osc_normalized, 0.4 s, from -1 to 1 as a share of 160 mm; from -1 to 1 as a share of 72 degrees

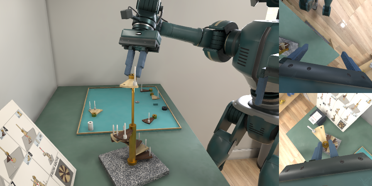R 587 -155 337, 46 24 -86, 47 -88 0, 22. L 379 174 292, 0 0 -100, 0 100 0, 110. Base. Camera 936 307 504, -59 -72 -37, -78 62 2

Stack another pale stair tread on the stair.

[-0.006, -0.002, -0.051, -0.001, -0.001, -0.004, 1.00, 0.000, 0.000, 0.000, 0.000, 0.000, 0.000, -1.00, 0.000, 0.000, 0.000]
